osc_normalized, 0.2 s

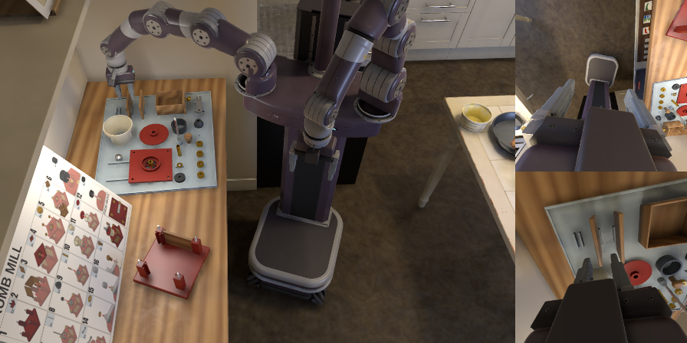R 12 -723 114, 1 0 -100, -41 91 0, 36. L 345 55 337, 0 0 -100, 0 -100 0, 94. Base. Camera 1122 135 1292, -60 -18 -78, -29 96 0

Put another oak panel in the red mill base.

[-0.091, -0.047, -0.009, 0.004, 0.010, -0.018, 0.24, -0.003, 0.000, 0.001, 0.000, 0.000, 0.000, -1.00, 0.000, 0.000, 0.000]
